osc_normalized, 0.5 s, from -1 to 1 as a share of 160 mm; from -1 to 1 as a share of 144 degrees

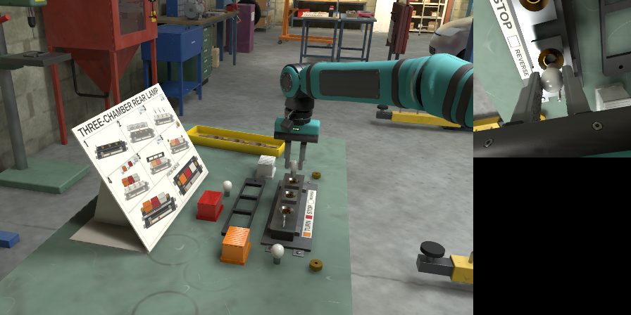R 255 -594 97, 0 0 -100, 92 -39 0, 24. Camera 604 386 546, -18 -90 -39, -98 18 3

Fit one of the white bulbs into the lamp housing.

[0.002, 0.008, -0.025, 0.000, 0.000, 0.000, 0.67]
